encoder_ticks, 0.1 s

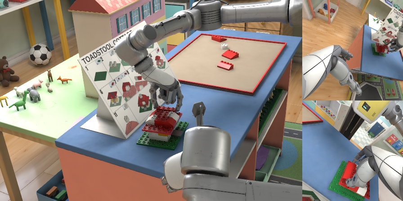R joints 76 42 -63 77 120 -101 -100, 631 -151 81, 0 0 -100, -89 45 0, 38, tips 13 14 134, 17 87 135, 7 49 68, -11 47 60. L joints 51 69 -41 75 -62 81 -157, 603 299 176, -53 -63 -57, -83 25 50, 104, tips 9 10 133, 25 -112 135, 6 -113 135, -11 -113 131. Torso joints 596. Base. Camera 719 974 716, -3 -88 -48, -100 7 -7
2909,2523,1329,2920,3411,895,908,38,13,14,134,17,87,135,7,49,68,-11,47,60,2624,2830,1579,2902,1345,2966,260,104,9,10,133,25,-112,135,6,-113,135,-11,-113,131,596,0,0,2048

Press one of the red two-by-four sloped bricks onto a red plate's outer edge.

2907,2521,1328,2919,3408,896,906,23,12,46,127,19,56,128,7,48,68,-11,47,60,2624,2830,1579,2901,1345,2966,260,104,9,10,133,25,-112,135,6,-113,135,-11,-113,131,596,0,0,2048
